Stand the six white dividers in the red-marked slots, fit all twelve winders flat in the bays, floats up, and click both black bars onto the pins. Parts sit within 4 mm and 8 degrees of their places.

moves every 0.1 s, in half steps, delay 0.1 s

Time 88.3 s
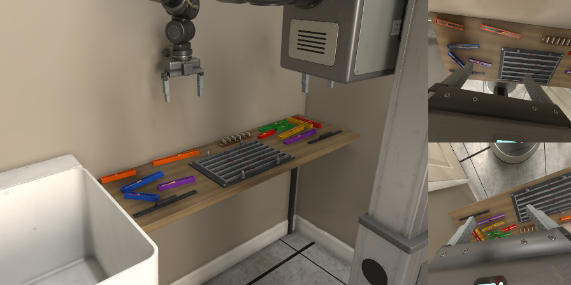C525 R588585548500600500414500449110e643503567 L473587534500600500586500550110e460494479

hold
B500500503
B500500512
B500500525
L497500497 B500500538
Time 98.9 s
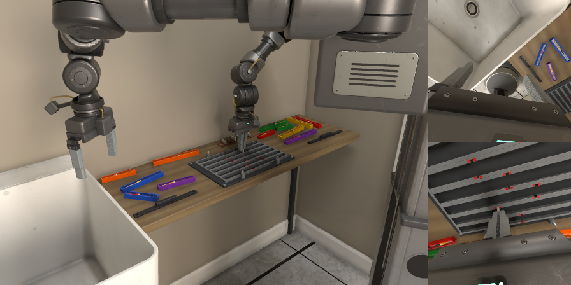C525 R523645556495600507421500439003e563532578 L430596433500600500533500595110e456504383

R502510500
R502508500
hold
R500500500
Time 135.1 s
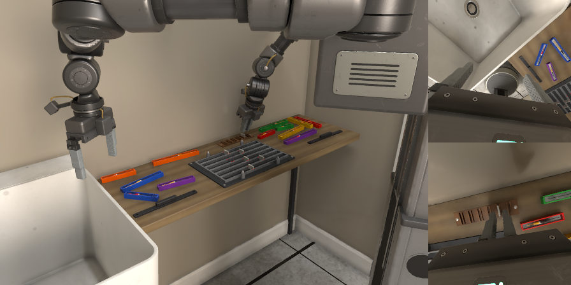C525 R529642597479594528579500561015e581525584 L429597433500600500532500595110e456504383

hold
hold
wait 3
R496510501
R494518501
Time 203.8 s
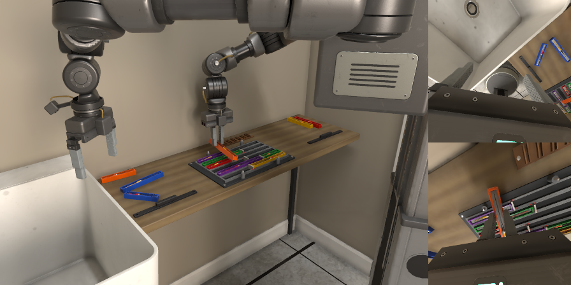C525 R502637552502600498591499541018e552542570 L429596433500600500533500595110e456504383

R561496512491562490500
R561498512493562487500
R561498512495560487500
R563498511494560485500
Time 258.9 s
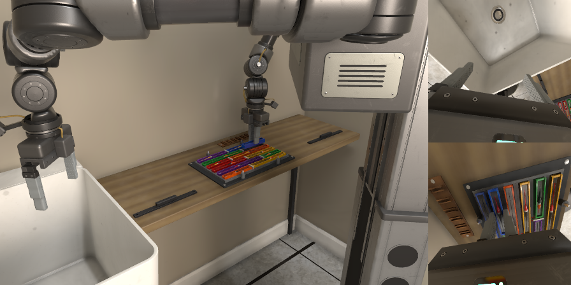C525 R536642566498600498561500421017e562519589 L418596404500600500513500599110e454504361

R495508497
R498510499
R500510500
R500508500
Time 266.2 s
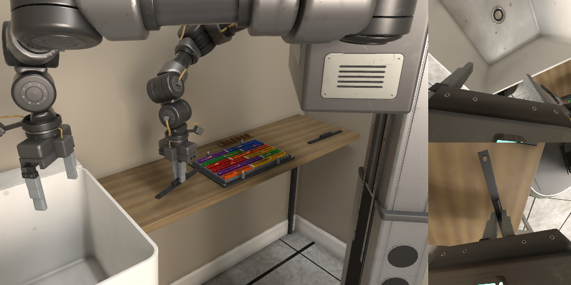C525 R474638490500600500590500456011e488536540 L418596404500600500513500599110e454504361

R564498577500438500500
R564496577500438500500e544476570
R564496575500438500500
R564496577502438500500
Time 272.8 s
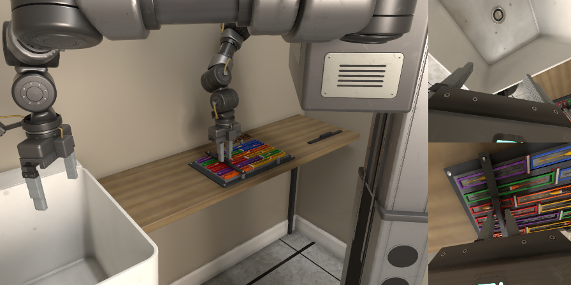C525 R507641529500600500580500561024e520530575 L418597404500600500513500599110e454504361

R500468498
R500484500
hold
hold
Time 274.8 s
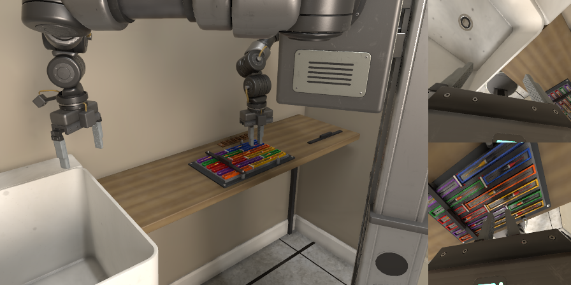C525 R535634543500600500593500538024e561526585 L417597445500600500538500593110e440504394

R500500500
hold
L500500498
hold
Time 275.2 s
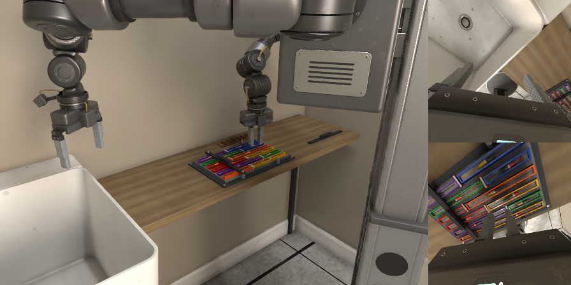C525 R535634543500600500593500538024e561526585 L417596445500600500538500593110e440504394

R510500506500504500500
R527500518500512500500
R549502533500520500500
R573504546500528500500
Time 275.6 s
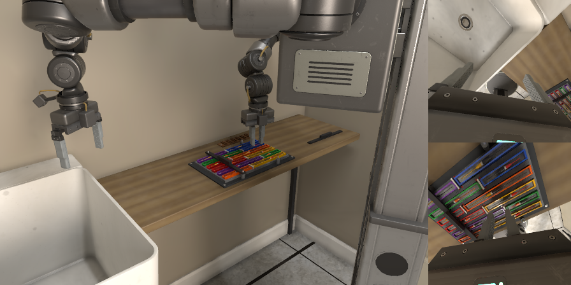C525 R537634545500600500594500534024e565526586 L417597445500600500538500593110e440504394

R588504555500536500503
R590502558500538500500
R593502560500538500500
R591502560500538502500
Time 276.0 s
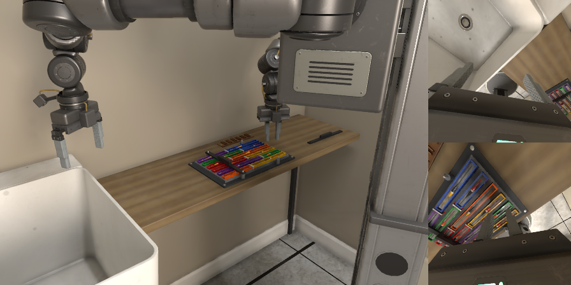C525 R554635556501600500599499510027e586522588 L417596445500600500538500592110e440504394

R593504560500538502500
R593504560500538500500
R591502560500538500500
R589502561500538500500
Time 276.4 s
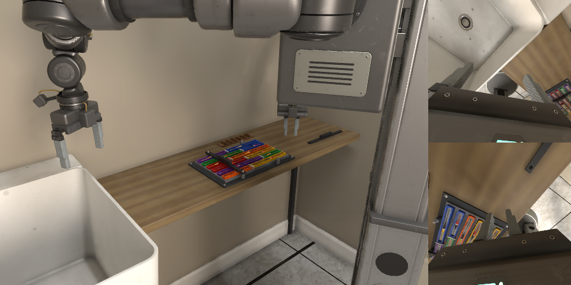C525 R574636569500600500598500482027e607515586 L417596445500600500538500593110e440504394

R591502560500538500500
R591502560500538500500 L500500500
R593504560500540500503
R591504560500538500500
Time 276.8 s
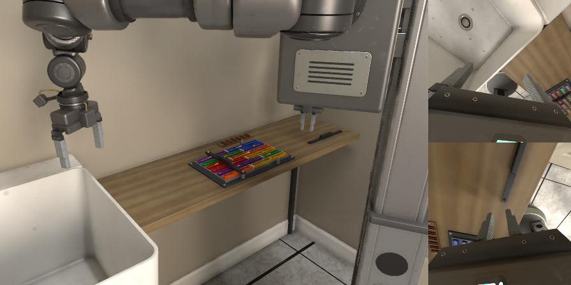C525 R593636583500600500589500455027e619509583 L417596445500600500538500593110e440504394

R591502560500538500500
R593502560500538500500
R586504555500536500500
R572506548500532500500
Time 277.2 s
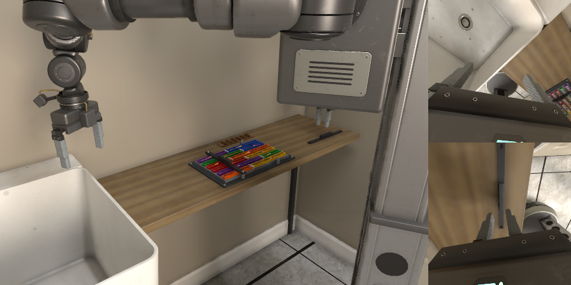C525 R613637596500600500573500431027e622506581 L417596445500600500538500593110e440504394

R552512535502524500500
R530518520502512500500
R515522509
R505524503
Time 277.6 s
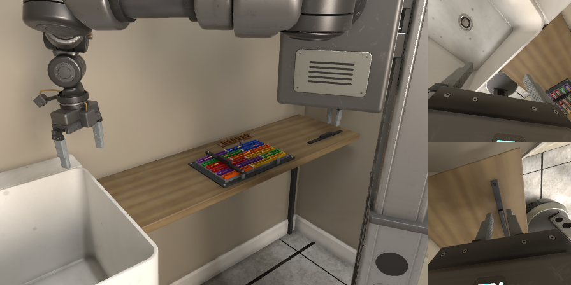C525 R625640604500600500559500419030e619511583 L417596445500600500538500593110e440504394

R502520500
hold
hold
hold
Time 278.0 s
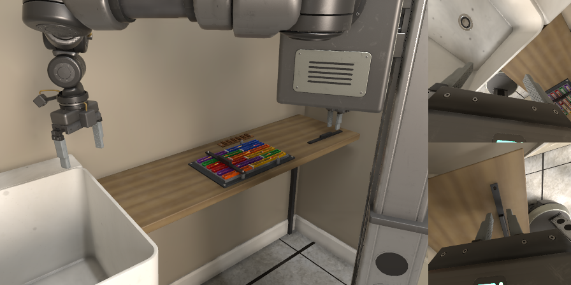C525 R626644604500600500559500419030e616514583 L417596445500600500538500593110e440504394

R485502489500502500500
R470504479
R462506472
R462506470
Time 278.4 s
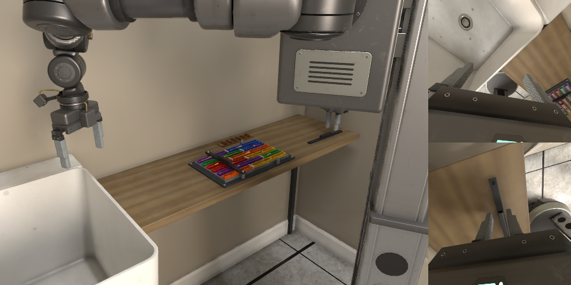C525 R623644602500600500559500419030e617513583 L417596445500600500538500593110e440504394

R470510477
R482516486
R492520494e490522500
R498520499e494520499
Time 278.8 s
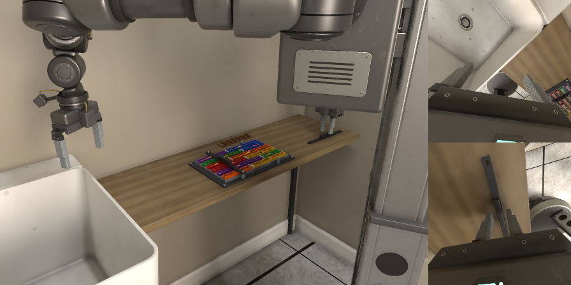C525 R616646597500600500559500419030e615515584 L417596445500600500538500593110e440504394

R502514500
hold
hold
R502500500500500500470
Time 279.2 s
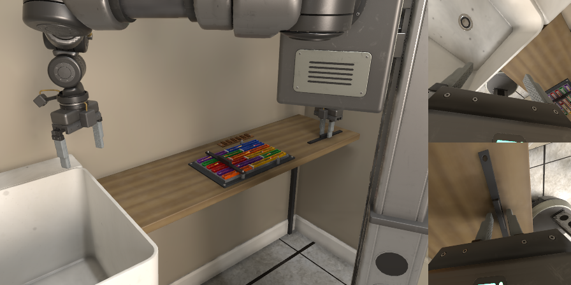C525 R616649597500600500559500419030e614518584 L417596445500600500538500593110e440504394

hold
R500500500
hold
hold
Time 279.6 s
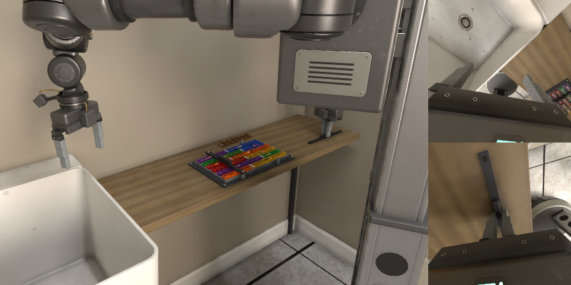C525 R616650597500600500559500419011e614518584 L417596445500600500538500593110e440504394

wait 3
R500478500
R500456498
R497444495
R485446491500494500500
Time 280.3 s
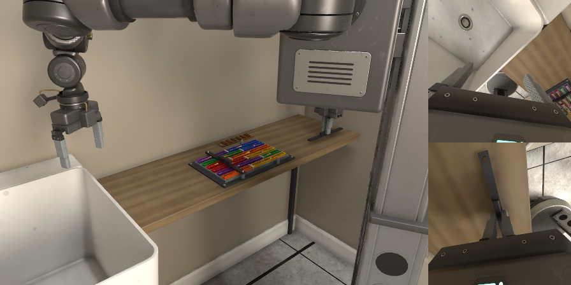C525 R616645597500600500558500419011e617513583 L417596446500600500538500593110e440504394

R462462479500478500500
R434482465498458500500
R415494457500448498500
R406498451500444500500
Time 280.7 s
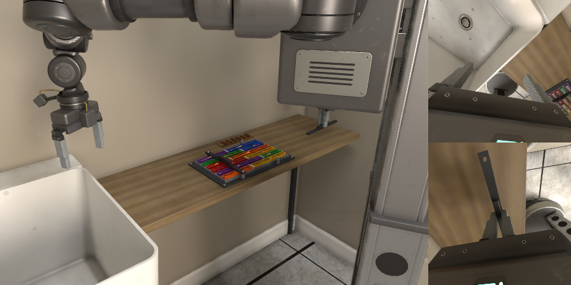C525 R606637591500600500574500433011e620507582 L417596445500600500538500593110e440504394

R405500447500444500500
R407498449500444500500
R405498449500442500500
R407500449500444500500
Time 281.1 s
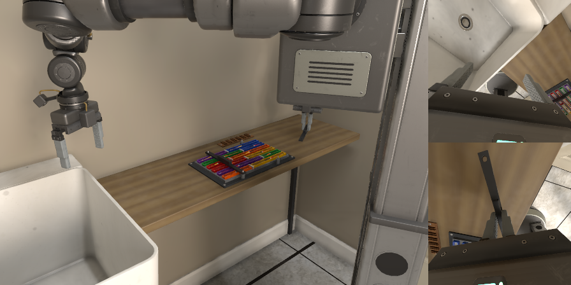C525 R588636581500600500594500465011e616510584 L417596445500600500538500593110e440504394

R405500449498444500500
R406500451500444500500
R405500449500444500500
R405500447500444500500e418540508
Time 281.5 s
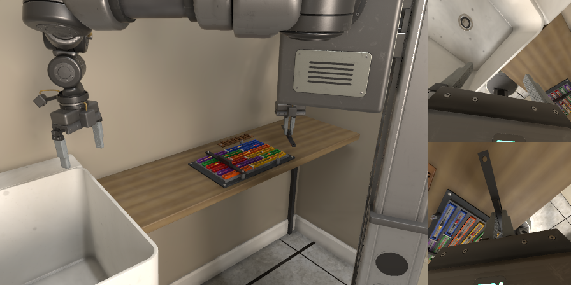C525 R565636569500600500599500512011e602521587 L417596445500600500538500593110e440504394

R405500449500444500500
R410500452500446500500
R426502458500454500500
R443506469500466500500
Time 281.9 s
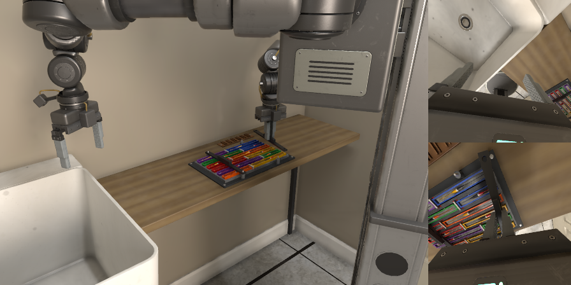C525 R548636560500600500588500547011e587527587 L417596445500600500538500593110e440504394

R469512483500482500500
R488514493500494500500
R498512499
hold
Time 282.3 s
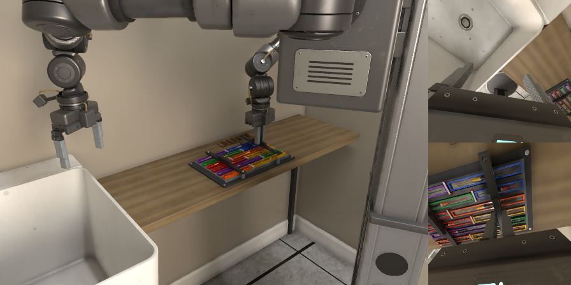C525 R540639555500600500579500561011e578531586 L417596445500600500538500593110e440504394

R500502500
hold
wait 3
R502502500
R502504500
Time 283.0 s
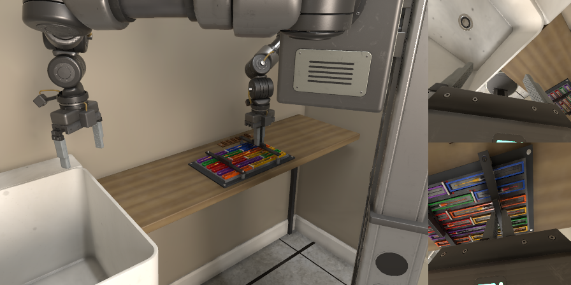C525 R540640555500600500580500561011e578532586 L417596445500600500538500593110e440504394

R502506500
R500508500
R500508498
R500508498
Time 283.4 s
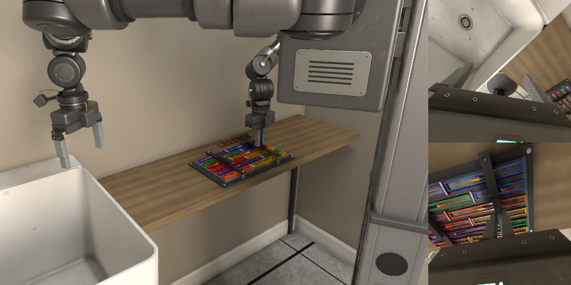C525 R540641555500600500580500561011e578532586 L417596445500600500538500593110e440504394

R500508500
R500510500
R500510500
R500510500
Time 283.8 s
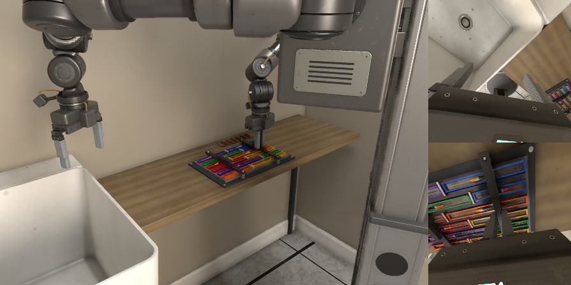C525 R540643555500600500580500561011e578534585 L417596445500600500538500593110e440504394

R500500500
hold
hold
hold
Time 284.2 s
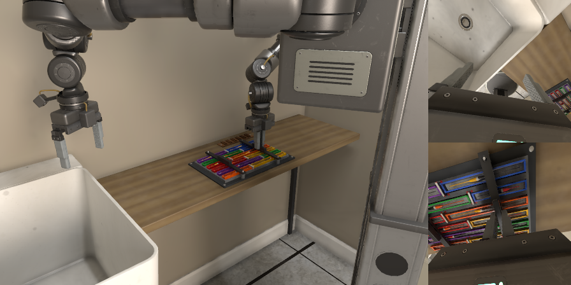C525 R540643555500600500580500561011e578534585 L417596445500600500538500593110e440504394

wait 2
R500502500
R500504500
R500506500
R502508500
R502512500
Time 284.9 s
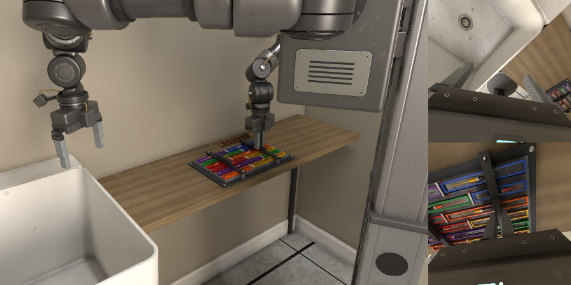C525 R540643555500600500580500561011e578534585 L417596445500600500538500593110e440504394

R502514500
R500516500
R500516500
hold
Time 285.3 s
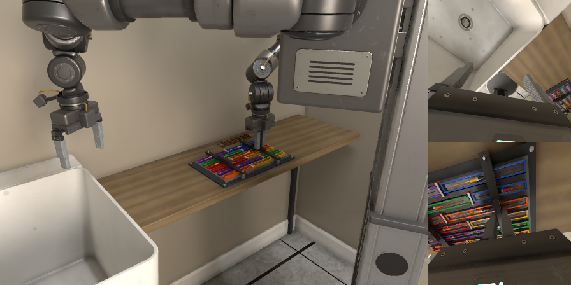C525 R540644555500600500580500561011e578534585 L417596445500600500538500593110e440504394

hold
hold
R500512500
R500508500
R500504500
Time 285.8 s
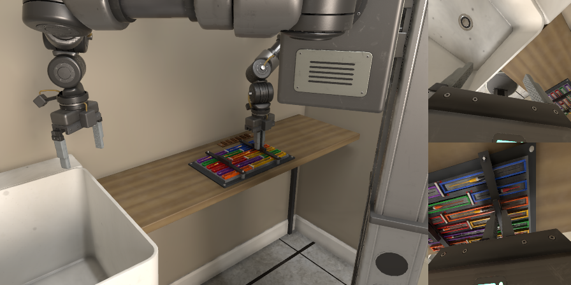C525 R540644555500600500580500561011e578534585 L417596445500600500538500593110e440504394

R500500498
R500498498
hold
hold
hold
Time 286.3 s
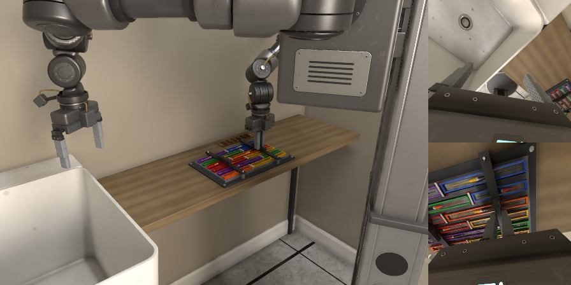C525 R540644555500600500580500561011e578534585 L417596445500600500538500593110e440504394

hold
R500496498500500500513
hold
hold
hold
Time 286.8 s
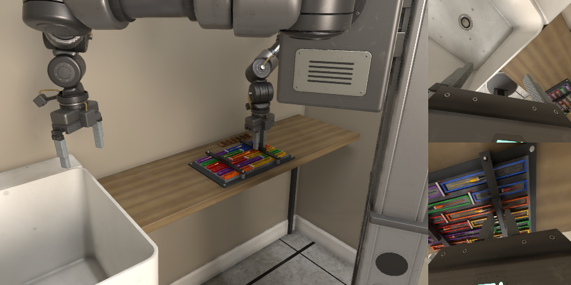C525 R540643555500600500579500561024e578534585 L417596445500600500538500593110e440504394

R502492501
R505476503
R517462510500500500503
R538460520
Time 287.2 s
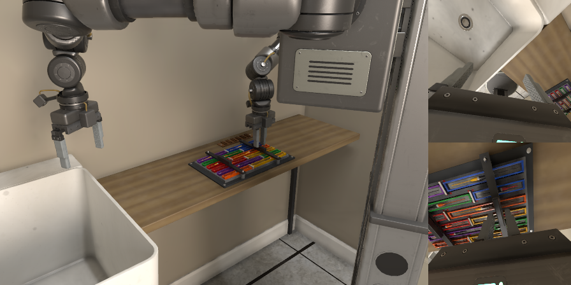C525 R540640555500600500579500561027e579532586 L417596445500600500538500593110e440504394

R559462531500500500503
R571462538
R578462541498500500503
R578462541
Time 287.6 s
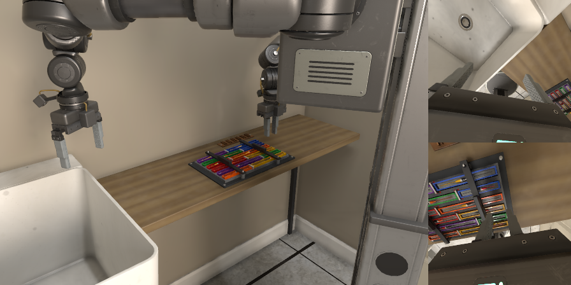C525 R553631562500600500579500561033e592524587 L417596445500600500538500593110e440504394

R578462543500500500503
R578464541
R576466539500500500503
R568468535
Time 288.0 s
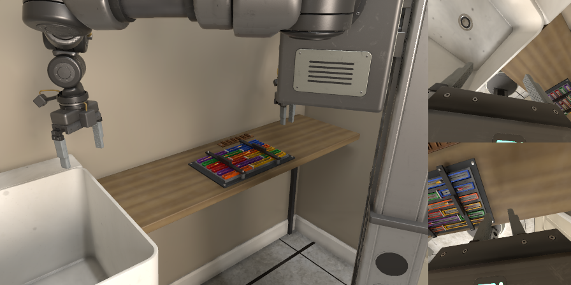C525 R572622572500600500579500561039e614509584 L417596445500600500538500593110e440504394

R557472529
R538480521
R521490511
hold
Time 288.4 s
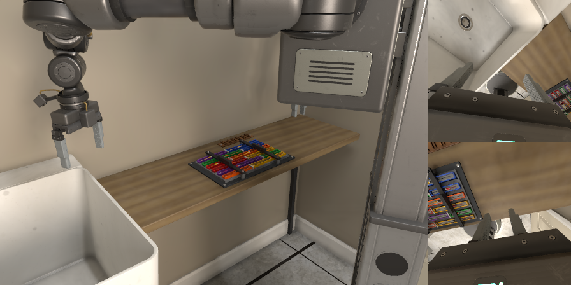C525 R581618577499600500579500561039e623502581 L417596445500600500538500593110e440504394

hold
R500500500
hold
hold
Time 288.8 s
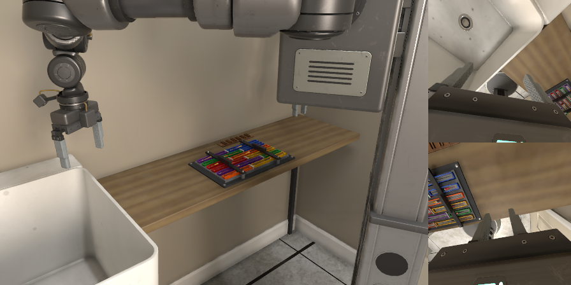C525 R581618577500600500579500561039e623502581 L417596445500600500538500593110e440504394

hold
hold
hold
hold
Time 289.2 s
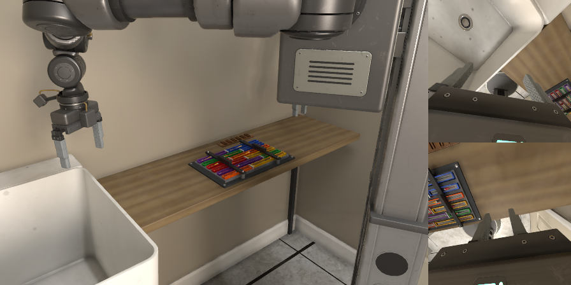C525 R581618577500600500579500561039e623502581 L417596445500600500538500593110e440504394

hold
hold
hold
hold
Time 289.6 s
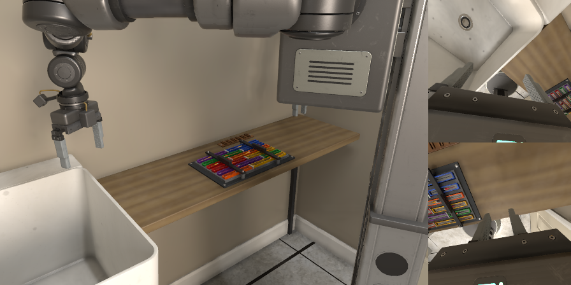C525 R581618577500600500579500561039e623502581 L417596445500600500538500593110e440504394

done
